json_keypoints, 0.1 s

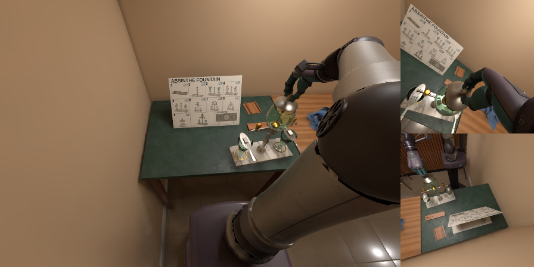R 459 -227 406, -1 -1 -100, 100 0 -1, 14, tips 15 34 124, 24 63 125, 7 62 125, -10 43 56, -22 42 51. Base. Camera 16 147 796, 61 -5 -79, -8 -100 0
{"arm": {"points": [460.2, -225.7, 525.8, 442.7, -226.5, 405.9, 476.3, -226.6, 405.7], "thumb": [15.2, 33.6, 124.5], "index": [24.1, 62.8, 124.8], "middle": [6.7, 61.7, 125.0], "ring": [-10.2, 42.6, 55.7], "little": [-21.9, 41.7, 50.8]}, "base": [0.0, 0.0, 0.000]}

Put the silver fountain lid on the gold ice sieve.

{"arm": {"points": [460.0, -226.5, 520.3, 448.2, -227.2, 400.5, 468.2, -227.3, 400.2], "thumb": [16.2, 50.5, 119.0], "index": [22.6, 55.8, 122.5], "middle": [6.2, 53.6, 121.5], "ring": [-10.6, 42.1, 56.2], "little": [-21.3, 40.9, 51.6]}, "base": [-0.2, 0.2, 0.000]}
